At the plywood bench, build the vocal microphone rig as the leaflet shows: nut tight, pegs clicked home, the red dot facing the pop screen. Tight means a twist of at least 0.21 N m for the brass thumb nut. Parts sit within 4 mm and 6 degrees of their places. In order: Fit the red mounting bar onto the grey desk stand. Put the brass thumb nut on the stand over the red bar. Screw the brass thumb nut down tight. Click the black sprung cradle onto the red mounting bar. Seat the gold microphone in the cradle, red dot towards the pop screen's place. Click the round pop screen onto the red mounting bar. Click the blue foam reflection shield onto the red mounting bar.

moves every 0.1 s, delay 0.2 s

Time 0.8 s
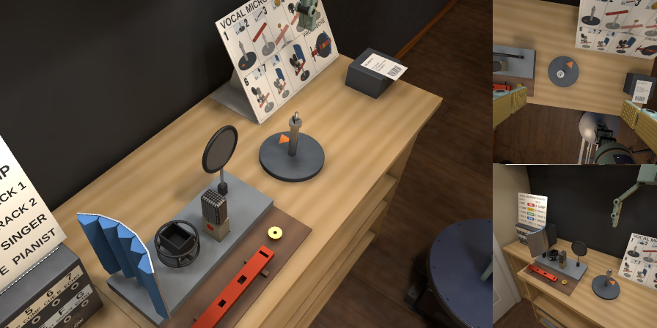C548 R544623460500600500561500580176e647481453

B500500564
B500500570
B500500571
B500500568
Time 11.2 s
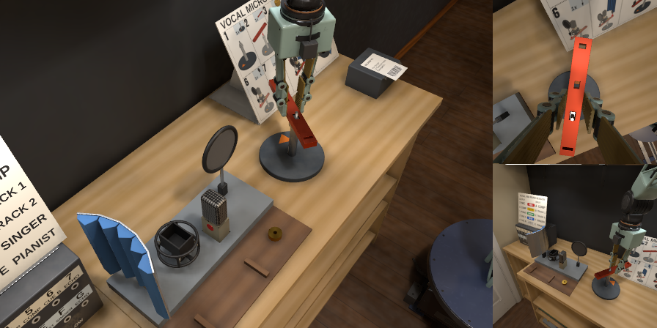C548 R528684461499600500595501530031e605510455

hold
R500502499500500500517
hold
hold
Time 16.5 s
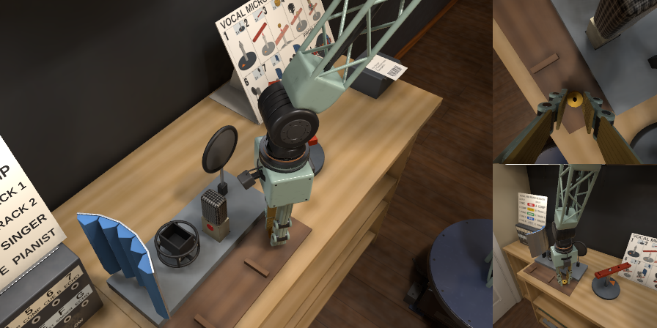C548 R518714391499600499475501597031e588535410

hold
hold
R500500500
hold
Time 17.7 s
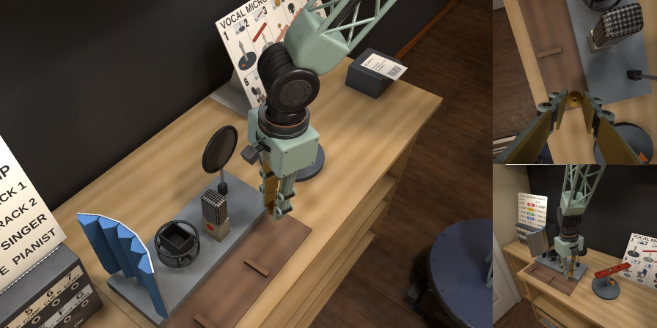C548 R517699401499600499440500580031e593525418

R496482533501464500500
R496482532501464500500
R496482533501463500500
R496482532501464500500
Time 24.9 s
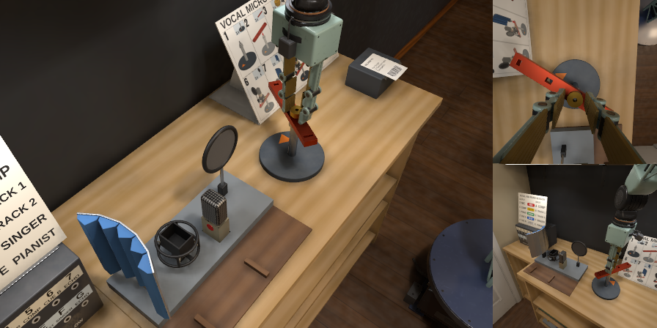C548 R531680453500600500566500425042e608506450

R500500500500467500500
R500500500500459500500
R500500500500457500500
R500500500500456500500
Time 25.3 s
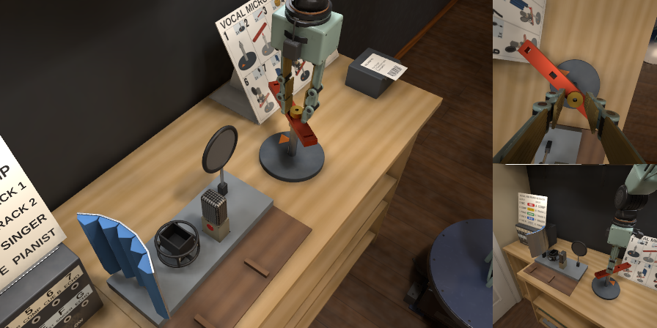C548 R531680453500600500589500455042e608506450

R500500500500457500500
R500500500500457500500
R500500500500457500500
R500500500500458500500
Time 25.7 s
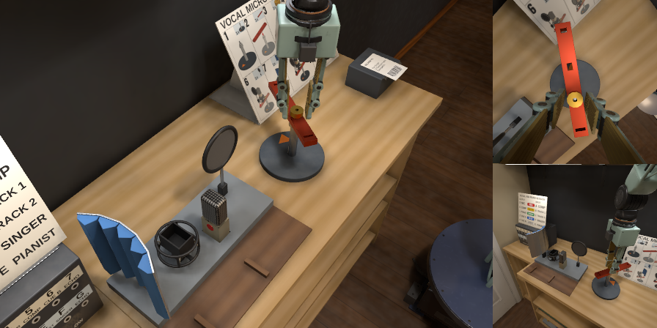C548 R531680453500600500599500516042e608506450

R500500500500458500500
R500500500500457500500
R500500500500457500500
R501500500500457500500
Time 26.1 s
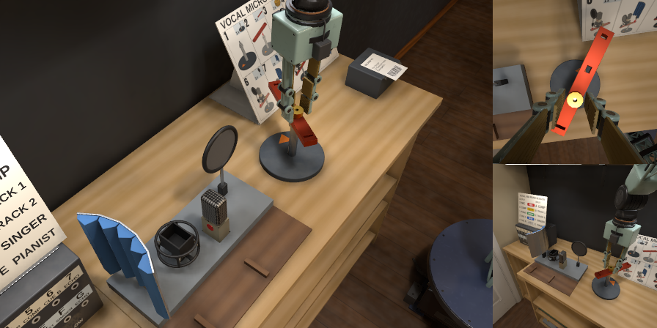C548 R531680453500600500566500575042e608506450

R500500500500457500500
R500500500500457500500
R500500500500458500500
R500500500500457500500
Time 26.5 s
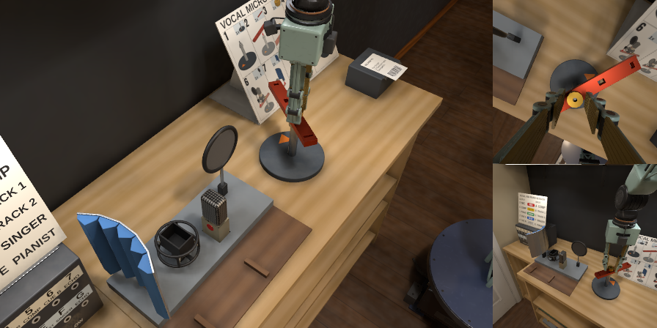C548 R531680453500600500510500599042e609506450

R500500500500457500500
R500500500500457500500
R500500500500457500500
R500500500500457500500
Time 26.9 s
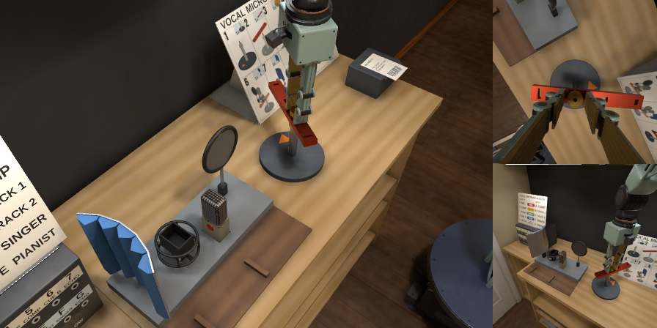C548 R531680453500600500451500587042e608506450

R500500500500458500500
R500500500500458500500
R500500500500457501500
R500500500500457501500
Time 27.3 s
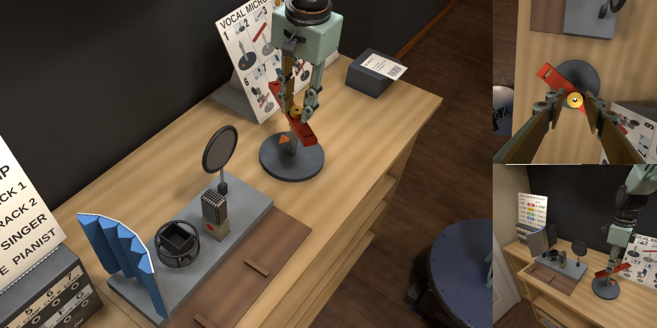C548 R531680453500600500413500550042e608506450

R500500500500457500500
R500500500500457500500
R500500500500457500500
R500500500500457500500
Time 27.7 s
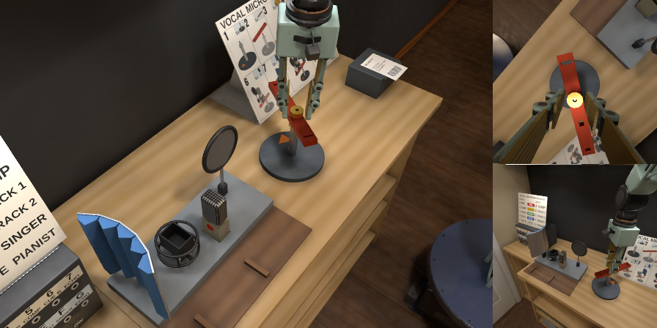C548 R531680453500600500400500490042e609506450

R500500500500457500500
R500500500500458500500
R500500500500458500500
R500500500500457500500
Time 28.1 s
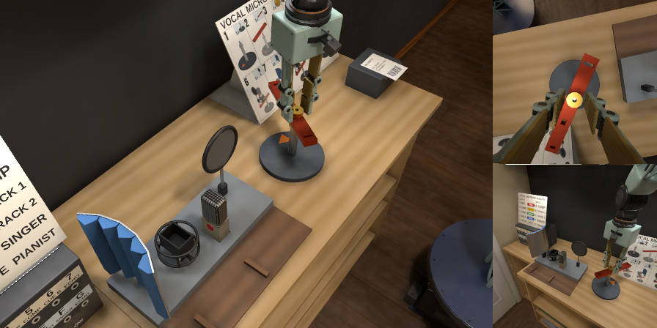C548 R531680453500600500424500435042e608506450

R500500500500460500500
R500499500500474501500
R500498500
hold
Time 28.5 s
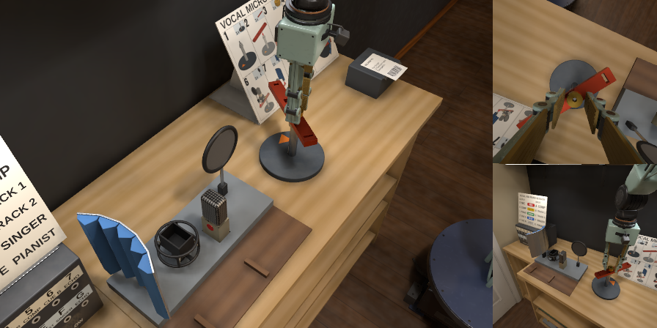C548 R531680453500600500468500405042e609506450

hold
hold
R500500500500500500460
R500500500500500500460
R500500500500500500460
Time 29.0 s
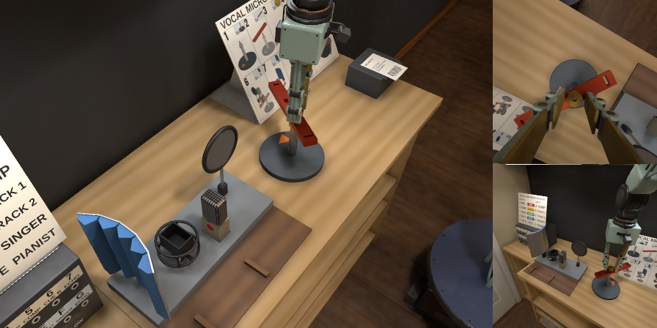C548 R531679453499600500468499405042e609506450

R500500500500500500463
hold
hold
R500500500500509500500
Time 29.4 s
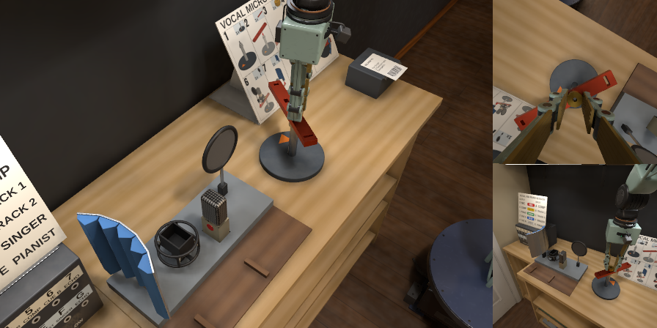C548 R531679453499600500469500405030e609506450

R500500500500526500500
R500500500500538500500
R500500500500542500500
R500500500500543499500
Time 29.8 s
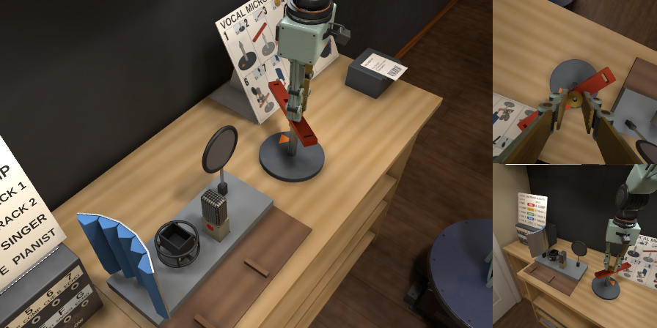C548 R531679453499600500447500415030e609506450

R500500500500543499500
R500500500500543500500
R500500500500543501500
R500500500500543500500
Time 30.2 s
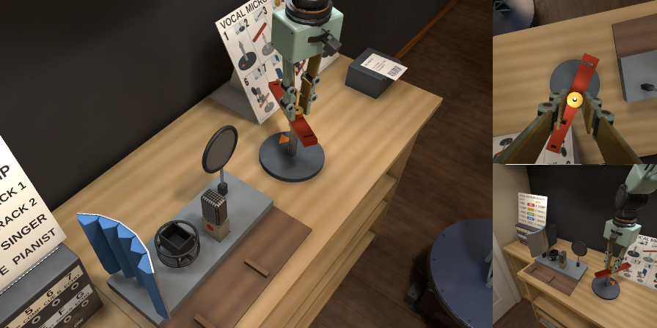C548 R531679453500600500408500461029e609506450

R500500500500543500500
R500500500500543500500
R500500500500543500500
R500500500500543500500
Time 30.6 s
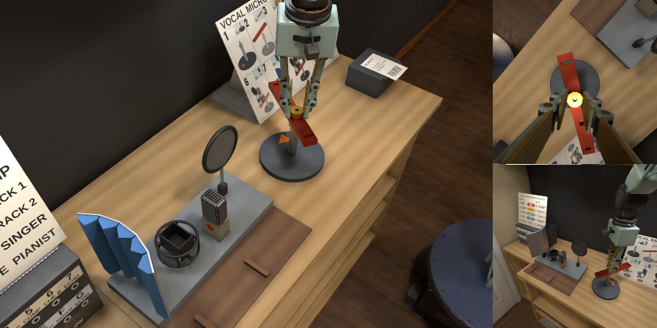C548 R531679453500600500402500521029e609506450

R500500500500543500500
R500500500500543500500
R500500500500543500500
R500500500500543500500
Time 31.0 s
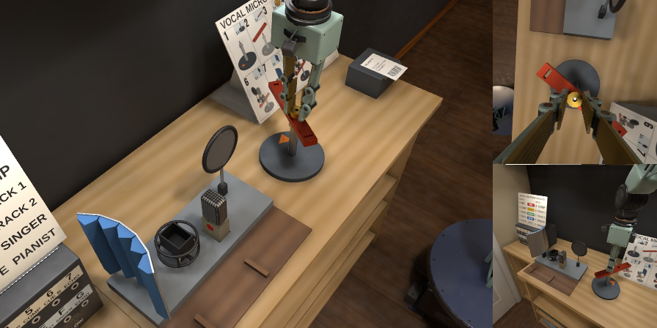C548 R531680453500600500433500574029e609506450

R500500500500543500500
R500500500500542500500
R500500500500542500500
R500500500500543500500
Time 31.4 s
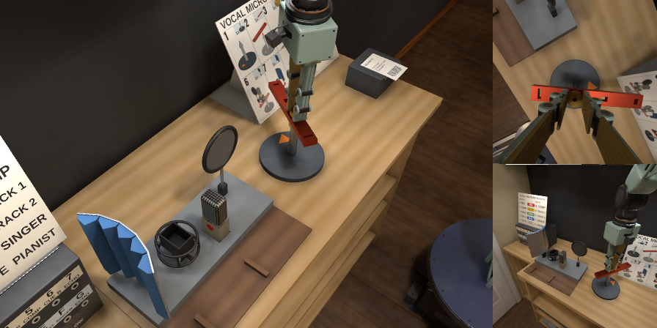C548 R531680453500600500487500599029e609506450

R500500500500543500500
R500499500500543500500
R500499500500543500500
R500499500500543500500
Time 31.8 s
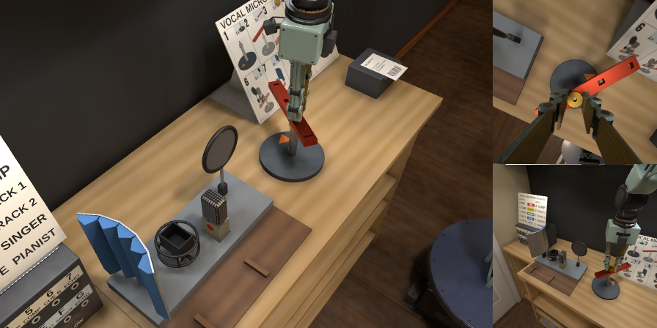C548 R531680453500600500547500588029e609506450

R500499500500543500500
R500499500500543500500
R500499500500543500500
R500499500500543500500
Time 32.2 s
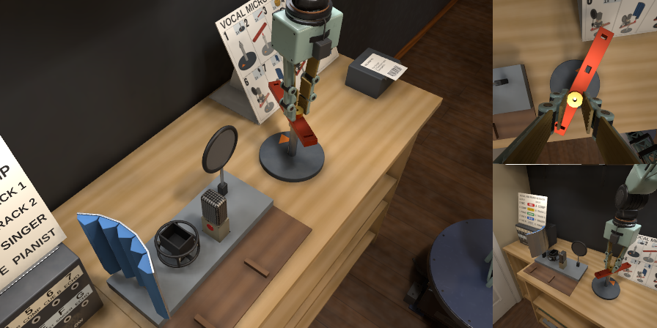C548 R531680453500600500589500545029e609506450

R500499500500543500500
R500499500500543500500
R500499500500543500500
R500499500500543500500
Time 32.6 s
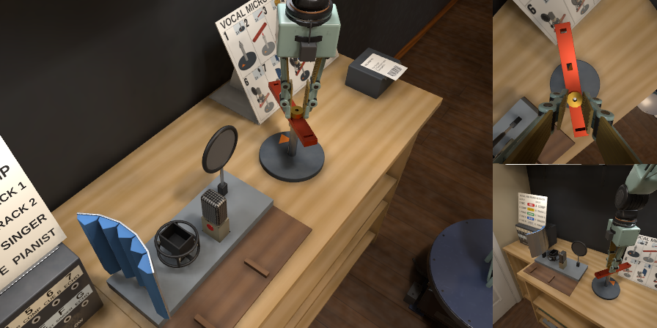C548 R531680453500600500599500485029e609506450

R500499500500543500500
R500499500500534500500
R500499500500518500500
hold
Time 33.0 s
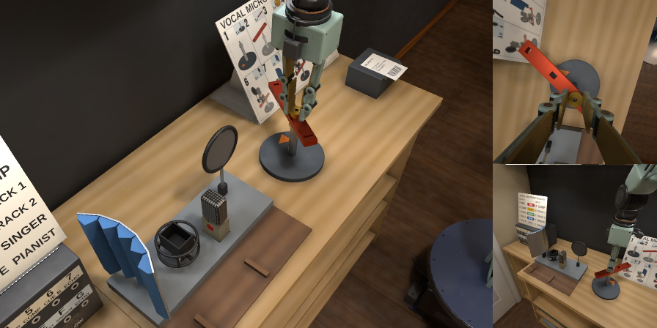C548 R531680453500600500573500431029e609506450

hold
hold
hold
hold
R500498500
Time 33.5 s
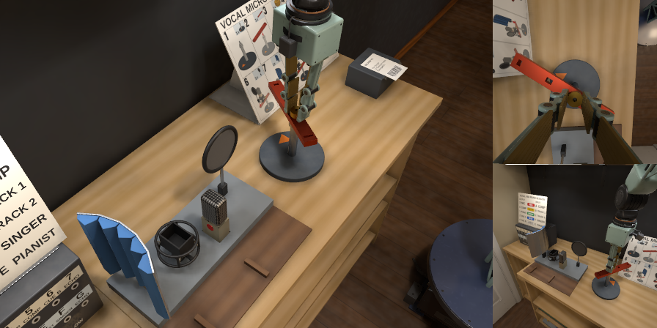C548 R531680453500600500566500425029e609506450

hold
hold
R500498500500500500513
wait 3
R500501500500491500500
R500500500500474500500
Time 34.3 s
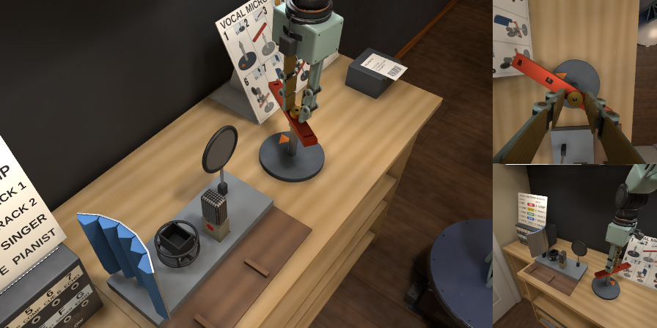C548 R531679453500600500566500425042e609506450

R500500500500461500500
R500500500500457500500
R500500500500457500500
R500500500500457500500
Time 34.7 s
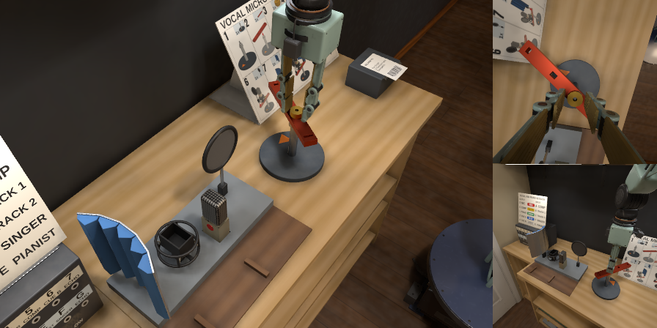C548 R531679453500600500590500456042e609506450

R500500500500457500500
R500500500500457500500
R500500500500457500500
R500500500500457500500
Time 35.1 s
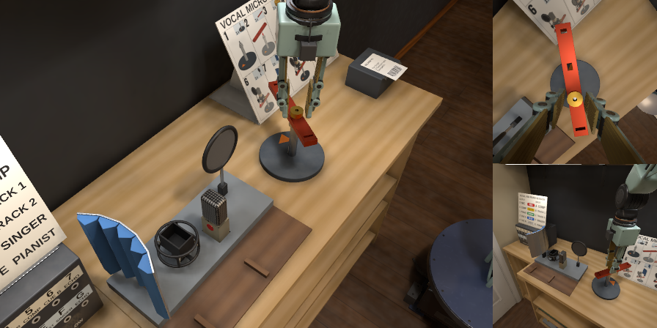C548 R531679453500600500599500516042e609506450

R500500500500458500500
R500500500500457500500
R500500500500457500500
R500500500500457500500
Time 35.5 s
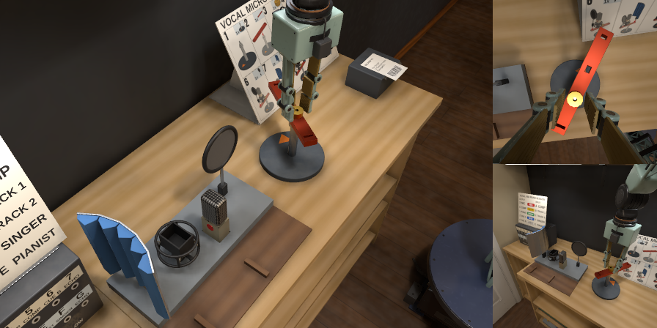C548 R531679453500600500572500570042e609506450

R500500500500457500500
R500500500500457500500
R500500500500458500500
R500500500500458500500
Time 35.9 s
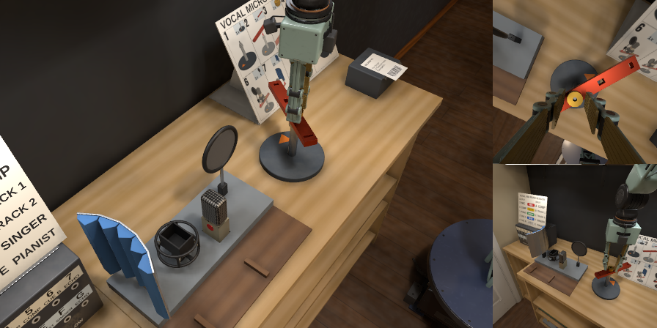C548 R531679453500600500517500598042e609506450

R500500500500457500500
R500500500500457501500
R500500500500457501500
R500500501501457500500
